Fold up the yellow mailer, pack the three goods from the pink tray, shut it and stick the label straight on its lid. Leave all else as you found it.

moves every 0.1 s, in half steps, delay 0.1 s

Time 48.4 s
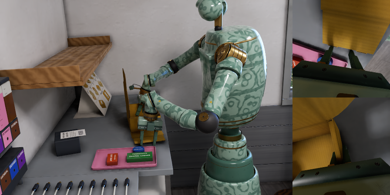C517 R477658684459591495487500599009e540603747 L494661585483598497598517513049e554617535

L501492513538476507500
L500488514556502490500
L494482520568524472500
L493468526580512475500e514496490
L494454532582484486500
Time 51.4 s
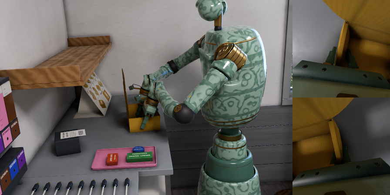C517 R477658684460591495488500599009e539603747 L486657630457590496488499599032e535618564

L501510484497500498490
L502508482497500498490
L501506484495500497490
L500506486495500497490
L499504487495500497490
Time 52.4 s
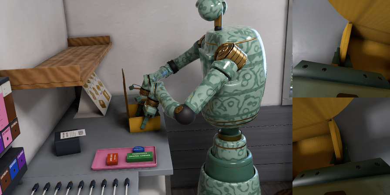C517 R477658683460591495488500599009e539603747 L487657627458590495488500599009e535617562

hold
L499506497499500497509
L499510497497500498500
L498516499494500498500
L498522499494500498500
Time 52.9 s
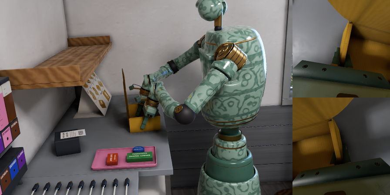C517 R477658683459591495488500599009e539603747 L487657627458590494488501599010e535618563

L499526497
L501526498
L501528498
L499528497
L499526497497500501490
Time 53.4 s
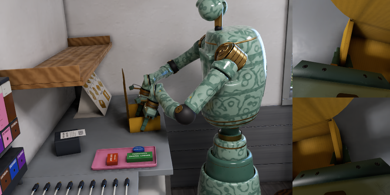C517 R477658683459591495488500599009e539603747 L487660627459591493488502599010e535618563

hold
L498526496
hold
hold
R498508503501500503517 L498526496494500501517
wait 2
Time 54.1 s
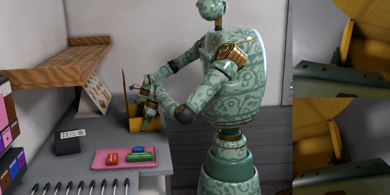C517 R477658684459591495488500599026e539604747 L487660627460591493489502599026e535618564

hold
R501502503 L497518498
R501490503 L497504498
R498464503 L497476498
R496432502 L497436498e486482500
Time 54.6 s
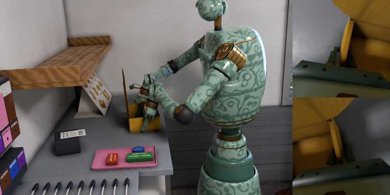C517 R477655684459591495488500599026e539602748 L487658627460591492489504599026e535618564

R497408505497492505504 L502400494501504503503e475468494
R491398514492478509500 L511382483500512500500e468456482
R483414527489460514511 L521400459497530498507e485460448
R478442538484446518500 L534444427494554494500e524480406
R477462544481438523507 L540482402494570491507e561498380
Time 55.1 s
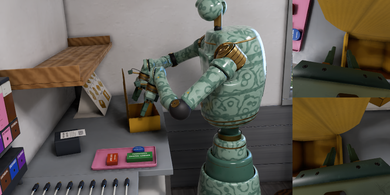C517 R474634689454586476462505592037e544592759 L490635619459591499510505599035e532610553

R477470544481436526500 L534502394494576491500e579498379
R476472546481436526507 L512508394494578491508e580490392
R476474549481436526500 L489512394492578490500e570482412
R479474548481438526506 L473514393494578491507e553476434
R481474545482442524500 L465516390494578491500e537476452
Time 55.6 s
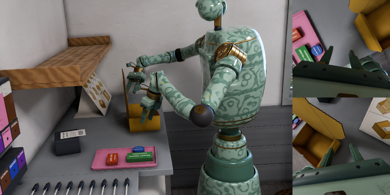C517 R468626701462569438417504556057e554589767 L492637591474595519572505569057e551607528

R489480529487458518500 L465518395494576491506e517480473
R495490511494480510500 L467522399493576493500e502484489
R500498500498494503500 L475534420493572493500e492498505
L488554452494564494500
L497556482496546495500
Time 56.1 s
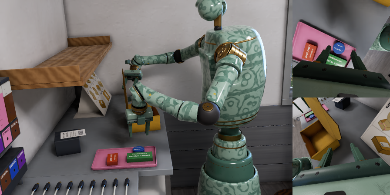C517 R466624705470561427408500538057e553590765 L484646569497597526599500511063e552605526

R502500501 L502536494497522498500
L501514498497506501500
hold
hold
hold
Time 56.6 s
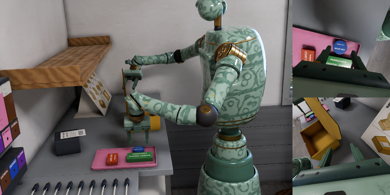C517 R466624705470561427408500539057e553590765 L484651568500597525600500501063e551607527

L498522499
L497542498
L497548498
L498538499
L502524501
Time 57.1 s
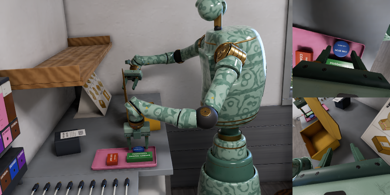C517 R466624705470561427408500539057e553590765 L484659568500597525600499501063e552611530

L502508501
hold
L500498500500500500497
hold
L500500500500500500497
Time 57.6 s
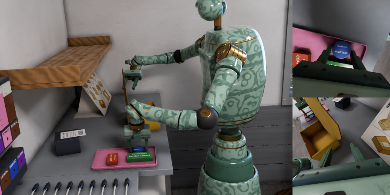C517 R466624705470561427408500539057e553590765 L484660568500597525600500501060e552611530

hold
L500498500500500500497
hold
L503500499499500502497
L503500499
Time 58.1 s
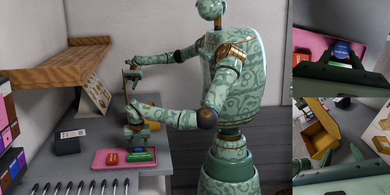C517 R466624705470561427408500539057e553590765 L484660568500597524600500501053e552611530

L501500498500500500497
L500500500
L500498500500500500497
L502486501
L502470501500500500497
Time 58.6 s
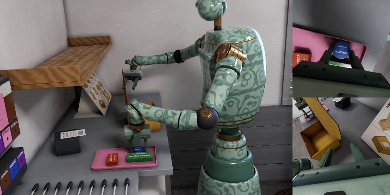C517 R466624705470561427408500539057e553590765 L484660568500597524600500501052e552611530

L502450501
L502438501
L500456500
L500484500
hold
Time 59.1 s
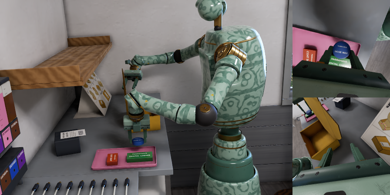C517 R466624705470561427408500539057e553590765 L484649568500597524600500501052e551606527

hold
L503462507500478500500e500490493
L508432521500454500500
L522438559502438501500
L538464597503432499500
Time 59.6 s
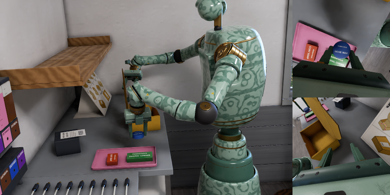C517 R466624705470561427408500539057e553590765 L485640573493597523596500528052e551602524

L546480619503430499500
L545486623503430499500
L539488626503428499500e445512557
L524490626503428499500e428510580
L490492624503428499500e415498600
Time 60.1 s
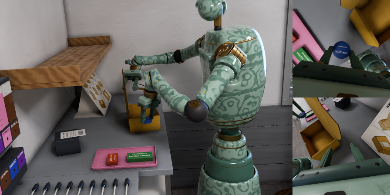C517 R467624705470561427408500539057e553590765 L495636602481597515565501576052e543603531

L459492621503428499500e414488618
L442494617501428498500e421480630
L440500614503430499500e437476633
L447524599503438499500e464492621
L457556579503450499500
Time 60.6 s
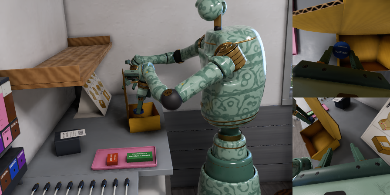C517 R466624705470561427408500539057e553590765 L482637635476597500502501600052e521599568

L477588544502470501500
L491604514
L499594497
L502570497
L502538497
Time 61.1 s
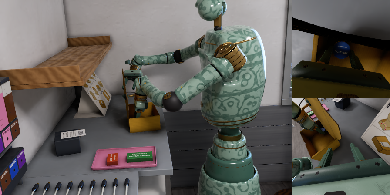C517 R466624705470561427408500539057e553590765 L479659641476597497489501599052e525609578

L501514498502500501509
hold
hold
hold
hold
hold
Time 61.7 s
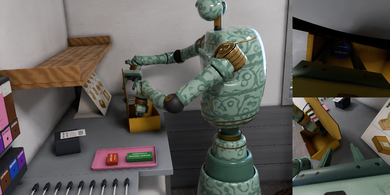C517 R466624705470561427408500539057e553590765 L479660641476597497489500599061e526610577

hold
L500462500
L503424499
L505394496
L510388485
L525414449498502499500
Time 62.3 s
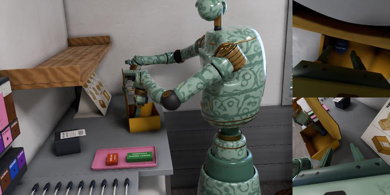C517 R466624705470561427408500539057e553590765 L480641639475597498489500599061e521602574

L543450413499504497500
L555480390
L558494385498504499503
L556502384498504499500e552502384
L547504381498504499500e566502388
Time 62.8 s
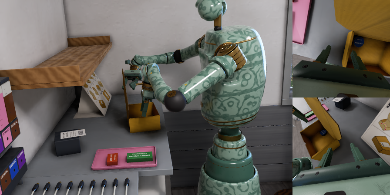C517 R466624705470561427408500539057e553590765 L492635613475597499492499600064e528599547

L525508378e572500397
L501510375498504499500e576496409
L483512373498504499500e577492419
L477510372498504499503e574484428
L475510375e567480438
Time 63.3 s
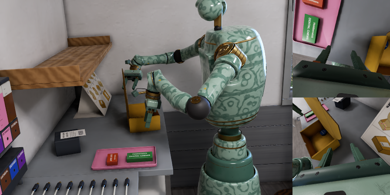C517 R466624705470561427408500539057e553590765 L493638581476597500496499600067e548598523

L474510377497504501500e561478449
L474516380
L477524391499504502500
L487540428499504502500
L495554466
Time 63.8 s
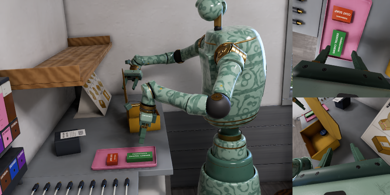C517 R467624705470561427408500539057e553590765 L487644553476597500499500600067e561593514

L498544492
L500522500
L502506501
L502502501
hold
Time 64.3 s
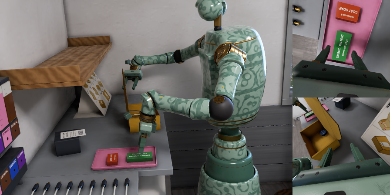C517 R466624705470561427408500539057e553590765 L487650552476597500499500600067e562596514

hold
L496520502500502500500
L491540504
L492546502500502500500
L497538501
L503524499
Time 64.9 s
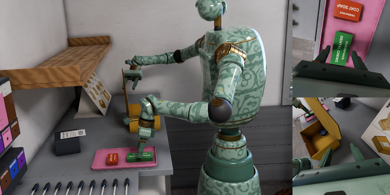C517 R466624705470561427408500539057e553590765 L485657552476597500500500600067e562599516

hold
hold
L500498500500500500497
hold
L500498500500500500497
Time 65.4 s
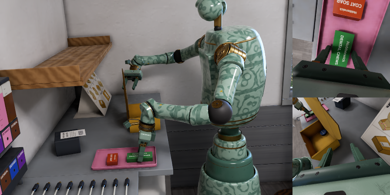C517 R466624705470561427408500539057e553590765 L485660552476597500500500600064e562600517

hold
L500500500500500500497
hold
L502500501500500500497
hold
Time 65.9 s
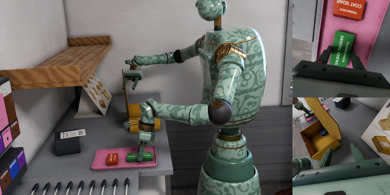C517 R466624705470561427408500539057e553590765 L485660552476597500500500600056e562600517

L502498501500500500497
hold
L500498500500500500497
hold
L500496500500500500497
L501486498500500500497
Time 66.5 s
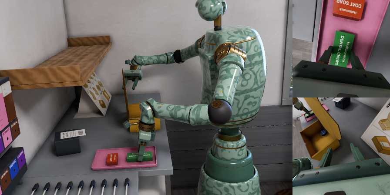C517 R466624705470561427408500539057e553590765 L485660552476597500500500600054e562600517

L501470498500500500497
L500450500
L502438501500500500497
L502456501
hold
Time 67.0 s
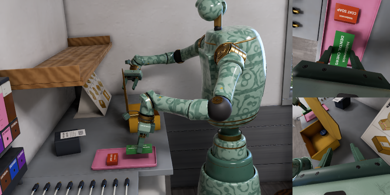C517 R466624705470561427408500539057e553590765 L485649552476597500500500600054e561596515

L500498500
hold
L502492501
L504464509
L507438523500498500500
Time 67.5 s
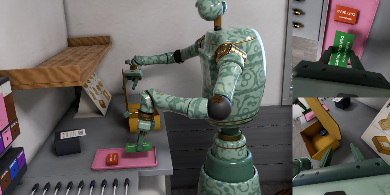C517 R466624705470561427408500539057e553590765 L485648552476597500500500600054e561595515

L517444563500496500500
L526468601
L531484624501496498500
L530490628
L530492628502496501500e434526563
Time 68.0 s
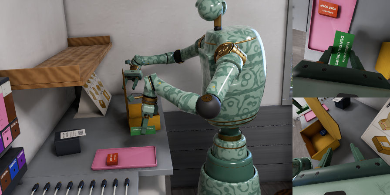C517 R466624705470561427408500539057e553590765 L491637578476597499497500600054e549596522

L530492628502496501500e431522572
L526492628501496498500e427514582
L516492628501496498500
L502494629
L487494629503496499500e436498613
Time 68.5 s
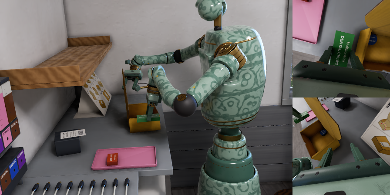C517 R466624705470561427408500539057e553590765 L496635612476597498494501600054e529599545

L478496628e447500618
L476498629502496501500e458498623
L476496629e469496625
L475494626502498501500e482494626
L477496627503496499500e494492629
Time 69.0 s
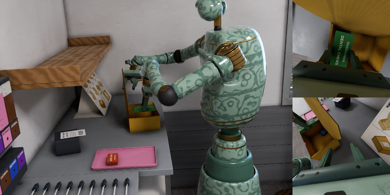C517 R466624705470562427408500539057e553590765 L490635645476597497492501600054e519597577

L476502624
L479532608502498501500
L485566580502498501500
L491592541
L494602513
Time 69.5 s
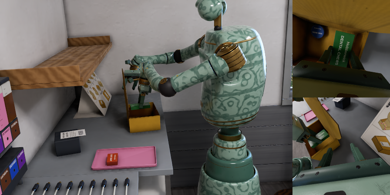C517 R466624705470561427408500539057e553590765 L485646670477597496489501599054e523599603

L497590498
L499568497
L499536497
L501514498502500501509
hold
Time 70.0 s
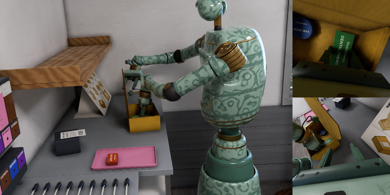C517 R467624705470561427408500539057e553590765 L485660670476597497489500599063e527604604

L499502497
hold
hold
hold
L501462498
L501422498
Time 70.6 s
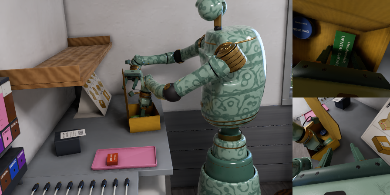C517 R466624705470561427408500539057e553590765 L485660670476597497489500599063e526604603

L502390494500502500500
L505386482498506499500e468458475
L510414443498518499500
L519452403500530500500
L525482378500538500500
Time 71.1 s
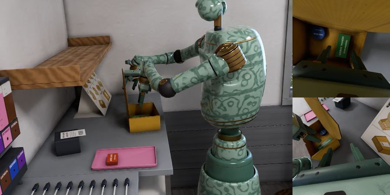C517 R466624706470561427408500539057e553590765 L486636662475597500498500600063e520598589

L528496373498540499500
L526500372497540498500e527524368
L526502372497540498497e541524372
L526502372498540499500e551518374
L526502372498540499500e561512378
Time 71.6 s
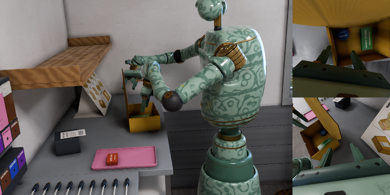C517 R466624705470561427408500539057e553590765 L493635629477597509534500594060e527604555

L516502373498542499500e570506386
L501504375498542499500e571500398
L473506379497542501500e561496422
L446508388497542501500e544496450
L430508394497542501500e525494471
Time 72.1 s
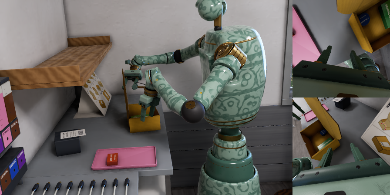C517 R467624705470561427408500539057e553590765 L492636597482597516566500575060e544605532

L426508396497540501500e511494483
L427508398497540501500e499492494
L426508396499540502500e488490504
L426506396499540502500e474488515
L426508396497540501497
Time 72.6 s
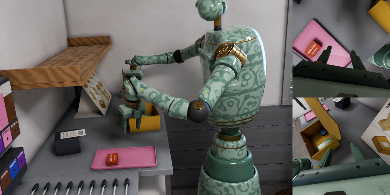C517 R466624705470561427408500539057e553590765 L472639570489597522589499546060e542602531

L427514398497540501500
L434522406498540503500
L457540440498536503500
L481554474497528501500
L494544491
